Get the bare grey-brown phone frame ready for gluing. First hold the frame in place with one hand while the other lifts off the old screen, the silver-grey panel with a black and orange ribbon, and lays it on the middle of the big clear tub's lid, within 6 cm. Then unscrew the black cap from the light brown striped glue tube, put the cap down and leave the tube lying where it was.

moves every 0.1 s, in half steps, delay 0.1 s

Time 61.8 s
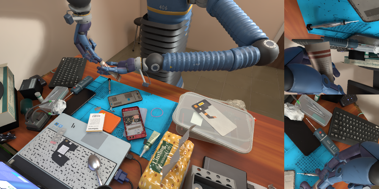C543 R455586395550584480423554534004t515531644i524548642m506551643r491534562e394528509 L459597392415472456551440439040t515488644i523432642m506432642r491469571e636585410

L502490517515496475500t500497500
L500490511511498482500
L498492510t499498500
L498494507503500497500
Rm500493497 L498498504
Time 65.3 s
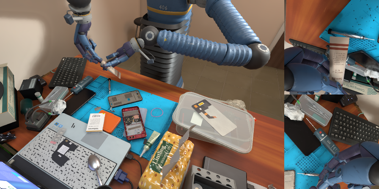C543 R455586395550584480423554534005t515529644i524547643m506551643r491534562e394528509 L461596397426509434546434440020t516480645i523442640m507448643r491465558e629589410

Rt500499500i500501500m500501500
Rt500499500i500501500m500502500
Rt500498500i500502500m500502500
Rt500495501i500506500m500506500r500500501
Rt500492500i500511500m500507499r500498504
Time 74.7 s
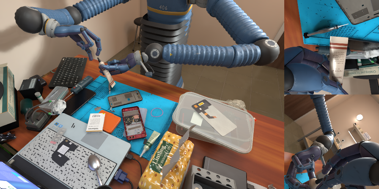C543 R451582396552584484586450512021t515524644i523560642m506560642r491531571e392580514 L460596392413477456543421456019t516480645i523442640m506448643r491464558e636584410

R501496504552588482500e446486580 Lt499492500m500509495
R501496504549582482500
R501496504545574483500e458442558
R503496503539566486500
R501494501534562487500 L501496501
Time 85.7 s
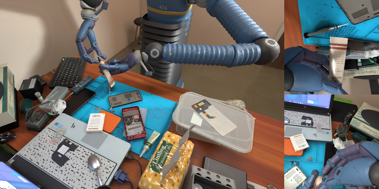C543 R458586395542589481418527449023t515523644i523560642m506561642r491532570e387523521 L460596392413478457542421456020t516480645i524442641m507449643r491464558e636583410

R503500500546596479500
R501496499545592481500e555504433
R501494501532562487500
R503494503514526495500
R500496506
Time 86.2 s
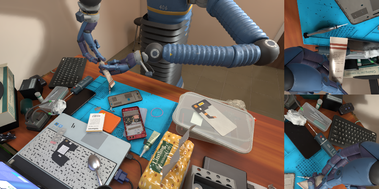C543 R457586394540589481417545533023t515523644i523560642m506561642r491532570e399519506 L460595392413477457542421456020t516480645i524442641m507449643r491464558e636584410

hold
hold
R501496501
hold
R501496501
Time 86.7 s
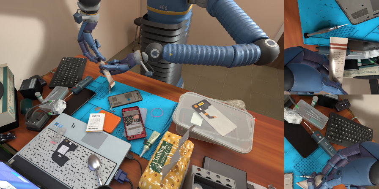C543 R458585394540590481418544536023t515523644i523560642m506561642r491532570e400520505 L460596392413478457542421456020t516480645i524442641m507449643r491464558e636584410

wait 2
R500496503t500501500
Rt500505500i500496500m500496500 Lt500494500
hold
Rt500505500i500495500m500495500
Rt500504499i500495500m500495500
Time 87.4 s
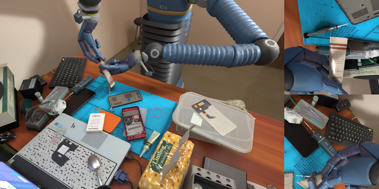C543 R458585394540590481418544536016t515526644i523557642m506558642r491532570e400520505 L460596392413478457542421456020t516480645i524442641m507449643r491464558e636584410

Rt500504499i500495500m500495500
Rt500504499i500495500m500495500
Rt500501500i500499499m500499499
R500496503499498499500t500504500i499497498m500498498r500500497
R501496504486468505500r500500496
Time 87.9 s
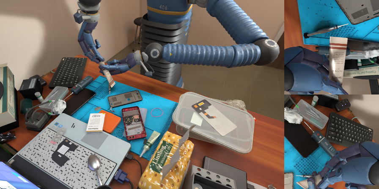C543 R458585394540590481418544536007t515531644i524553642m506553642r491532570e400520505 L460596392413478457542421456020t516480645i524442641m507449643r491464558e636584410

R500496506468430513500t500506500i499496499m500497499e467504536
R500496508458410520500t500505500r500501496
R498496510455406519500r500501496e447516563
R500500508455406519500i499496499e447528563
R498498507455404519500r500501497
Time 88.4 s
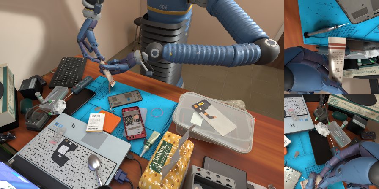C543 R458585395541590482411535472005t515533644i524553642m506552642r491532564e391520516 L460596393413478457542421456020t516480645i524442641m507449643r491464558e636584410

R497496506455404517500e449550563
R497498506455406517500
R497498506460416515500e466544548
R497498506466430513500e477520537
R498498504470436512500
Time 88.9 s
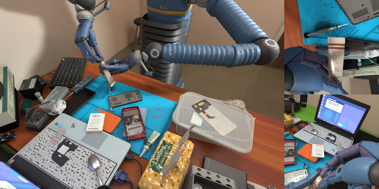C543 R457586396540590482469495405004t515533644i524552642m506552642r491533561e378530534 L460596392413478457542421456020t517480645i524442641m507449643r491464558e636584410

R499498501474442510500
R496500501476448509500 Lt498493500
R499498501476450509500e492578500
R499496501476450509500e495618494
R497498503476448509500
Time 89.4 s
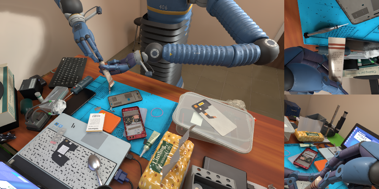C543 R457586396540590481521471406003t515533644i523552642m506552642r491533561e375546537 L460596392413478457542421456020t517480645i524442641m507449643r491464558e636584410

R496498501476446509500
R499496501475444512500
R500498500474440513500
R500498500468430516500e536576450
R499498499464422517500
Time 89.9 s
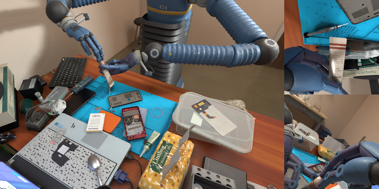C543 R456586396541590482566457439003t515534644i523551642m506552642r491533561e379569530 L460596392413478457542421456020t516480645i524441641m507449643r491464558e636584410

R500498497461414517500e553540424
R500498497458408520500
R500494497457406521500e563494406
R503494497461412520500
R501492499475444515500
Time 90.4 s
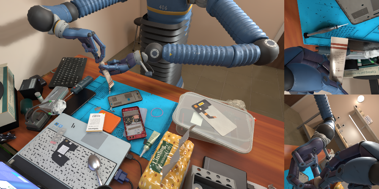C543 R456586395542589481590463523002t515534644i523551642m506551642r491533561e393573510 L460596392413478457542421456020t516480645i524441641m507449643r491464558e636584410

R499490501491478508500
R494486505
R493482507 L498496504
R491478508m500499500e500486497
R491474508t500502499i500498499r500500501e499484499
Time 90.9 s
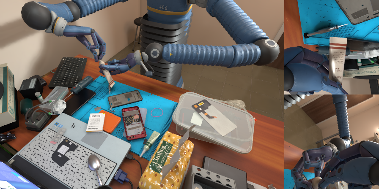C543 R455584395541589481586469541002t515534644i523551642m506551641r491533561e395571508 L460596392413478457542421456020t516480645i524441641m507449643r491464558e636584410

R494480505t500502500
Rr500500502 L500498503
Rt501503500i499497499m500498500
hold
hold
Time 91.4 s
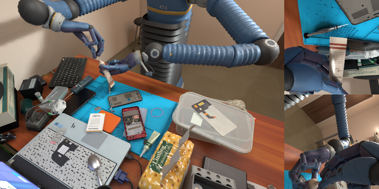C543 R454581396541589481586469541002t515534644i524551642m506551642r491533563e394569508 L460596392413478457542421456020t516480645i524441641m507449643r491464558e636584410

hold
R498496504
hold
hold
hold
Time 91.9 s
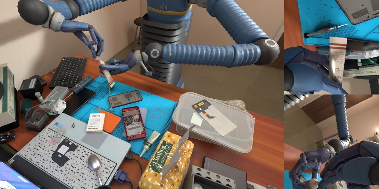C543 R454581396541589481586469541002t515534644i523551642m506551642r491533563e394569509 L460596392413478457542421456020t516480645i524441641m507449643r491464558e636584410

R491494514t500504500i500497499m500498499 L497496500507498496500t498495500m499506497
R482492525r500500499 L495498494516494494500t498496500i500499500m499505498
R472490537 L490498490525492488500r500501501
R468492545t501504500 L491498487529490484500
R471502551506504503500m500497499e472504540 L491496484532490484500r500501502
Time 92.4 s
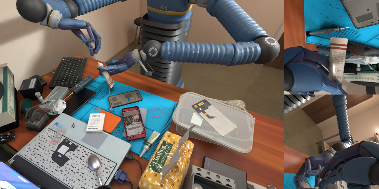C543 R449580401541589481586469541001t515534644i524550642m506551642r491533563e391570513 L459597390414489451540425447021t515480645i524441641m506448643r491465558e634581409

R479516557510506507500t501503500m500498499e470502544 L491498484532490484500m500506497
R492530553512508510500e476508539 L491500484532488484500
R504542548514512512500e480512535 L489498485533488483500
R508548547515512513500r500500501e483512532 L489500483533490483500
R507548546515512513500e485510531 L488498481532490484500
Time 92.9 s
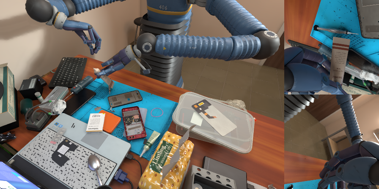C543 R446588415532594487591474531001t515534644i524550642m506551642r491533562e383571525 L457599385420518443536438430021t515480645i524440641m506448643r491465560e628574406

R510548546515512513500 L489498480532488484500
R510548543514512512500 L491500481532488484500
R510546540512510510500 L489498483532490484500
R509544536511510512500 L489498480532490484500
R507540529510508510500e495506513 L488498478532488484500
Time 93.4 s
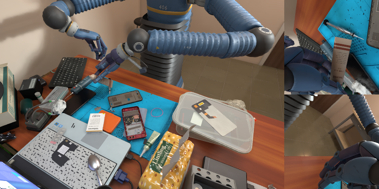C543 R448602426520598497597481518001t515534644i524550642m506551642r491533563e378573534 L454601379430546445535456418021t515480645i524440641m506448643r491465560e619569403

R506536521508506506500e498508507 L490500477533488483500
R506534516506504503500e500512506 L490502477533488483500
R508536512503502503500 L488506475532488484500
R507536507 L484510471532488484500
R507536505 L484514465530488486500e438504500
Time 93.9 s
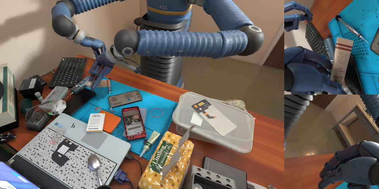C543 R449613431514599501598486513001t515534644i524550642m506551642r491533563e377575537 L451605373444571457539476411021t515480645i524440641m506448643r491465560e607567402

R508536503 L482524462526490487500e438508503
R508534503 L480532461519494491500e436516505
R506528503 L479542462512496495500e444524508
R503516500 L483542464e452526507
R503508500 L486534473e460522507
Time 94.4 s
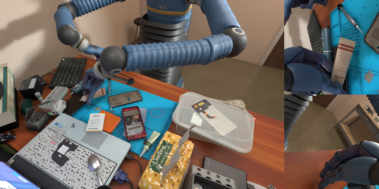C543 R450623432514599501598486513001t515534644i524550642m506551642r491533563e378580538 L446615363454583468543490411021t515480645i524440641m506448643r491465560e592570403

R504506502 L489526480
R504504502 L493518487
R501506501 L498516491
R501506501 L499516496
R501504501 L500514497
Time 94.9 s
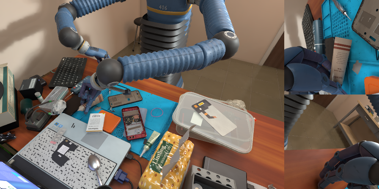C543 R451626432514599501598486513001t515534644i524550642m506551642r491533563e378582538 L444623358454583468544489411021t515480645i524440641m506448643r491465560e586574404

R501502501 L501508499
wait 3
L501496501
hold
R504498499 L503496500
hold
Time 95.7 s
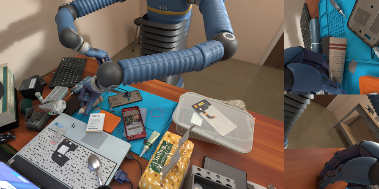C543 R450626432514599501598486513001t515534644i524550642m506551642r491533563e378582538 L444624358454583468544489411021t515480645i524440641m506448643r491465560e586575404

hold
Rm500497498r500500499
Rt501504499
Rt501503500m500498499 Lt500497500m500505498
Rt500501500i500499500m500499500 Lt500499500m500502499
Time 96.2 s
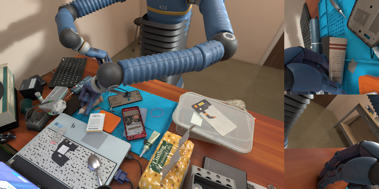C543 R451626431514599501598486513001t515534644i524550642m506550642r491533563e378582538 L444624358454583468544489411021t515480645i524440641m506448643r491465560e586575404

Rt500500501i500501500m500501501r500500501 Lt500501500m500499500
Rt500499500m500501500 Li500499500
Rt500499500i500501500m500502500 Lt500501500i500498500m500499500
Rt500498500i500501500 Lt500501500
Rt500496501i500503500m500504500 Lt500504500i500496500m500497499
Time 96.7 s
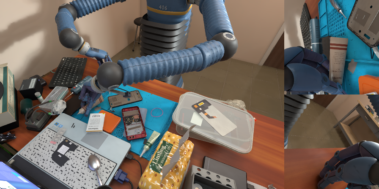C543 R451626431514599501598486513003t515533644i524552642m506552642r491533563e378582538 L444624358454583468544489411024t515482645i524440641m506446644r491465560e586575404

Rt500490501i500507500m500508500r500499502 Lt500507500i500493501m500491499r500501503
Rt499484500i500512499m500512499r500499504 Lm500489499r500502506
Rt499483499i499511499m500511499r500498505 Lm500489499r500502507
Rt499485499i499505500m500504500r500499504 Lt499500499i500499500r500502506
Ri499499501m500499501r500499503 Lt499498500r500501504
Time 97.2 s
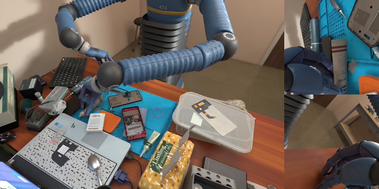C543 R451626431514599501598486513026t515523645i524563641m506564641r491532567e378582538 L444624358454582467544489411040t515489645i524432642m506435642r491467565e586575404

Rm501497501 Lt500497500r500501503
Ri500497500m501497500
hold
Rt501496500 Lt500499500
Rt501497500i500499500
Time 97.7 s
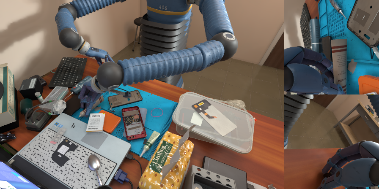C543 R451626431514599501598486513029t514517644i524562642m507561642r491531570e378582538 L444624358454583468544489411039t515486644i524432642m506432642r491469570e586575404

Rt501498500
L500496503
Rt501499499 L498496504
Rt501499499 L496496504
Rt501500500 L496494504
